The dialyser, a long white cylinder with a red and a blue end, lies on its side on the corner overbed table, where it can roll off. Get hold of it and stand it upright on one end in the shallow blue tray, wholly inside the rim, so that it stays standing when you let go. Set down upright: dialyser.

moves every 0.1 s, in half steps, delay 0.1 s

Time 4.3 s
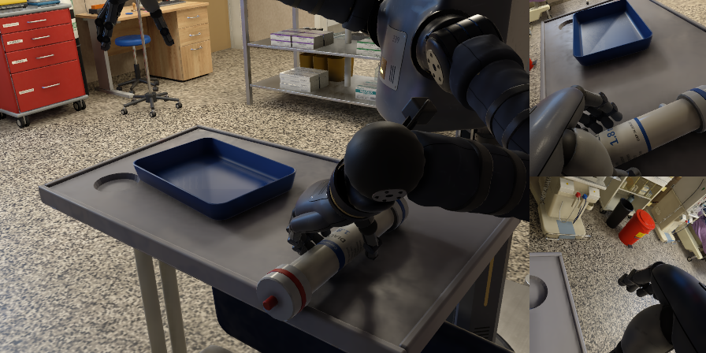C524 R436543506500600500401500490096t515488623i521606624m504606625r487607622l472604602e490519580 L520592403528591531575500434056t515488624i521416626m504418625r488419622l473419609e591574399

Lt500496500i500504500m500505500r500505500l500505500
Lt500496500i500504500m500505500r500505500l500505500
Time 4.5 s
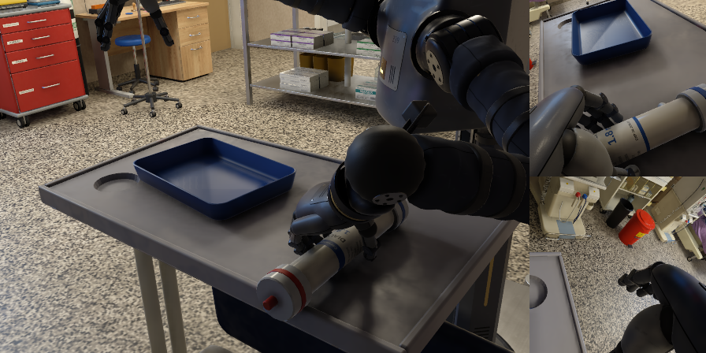C524 R436543506500600500401500490096t515488623i521606624m504606625r487607622l472604602e490519580 L520592403528591531575500434051t515486624i521419626m504421625r488421622l473422609e591574399

Lt500496500i500505500m500505500r500505500l500505500
Lt500496500i500505500m500505500r500505500l500505500
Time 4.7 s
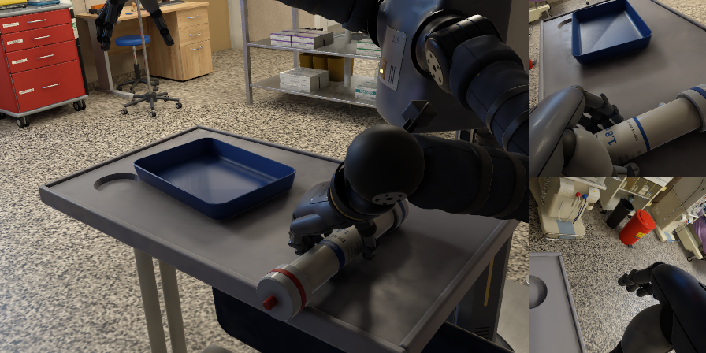C524 R436543506500600500401500490096t515488623i521606624m504606625r487607622l472604602e490519580 L520592403528591531575500434045t515483624i521421626m504424625r488425622l472425609e591574399

Lt500496500i500506500m500505500r500505500l500505500
Lt500496500i500506500m500505500r500505500l500505500
